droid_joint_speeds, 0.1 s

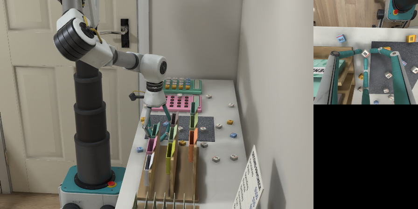R joints 34 71 -84 128 44 -66 5, 320 -308 15, 0 0 -100, 48 88 0, 30, tips 0 -20 199, 19 11 200, -18 11 199. Torso joints 487. Base. Camera 465 -1842 853, -8 91 -41, 100 9 0

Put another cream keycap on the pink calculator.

[0.00, 0.00, 0.00, 0.00, 0.00, 0.00, 0.00, 0.88, 0.000, 0.029, 0.000, -0.010, -0.013, 0.002, 0.018, -0.010, 0.000, 0.000, 0.000, 0.000, 0.00]
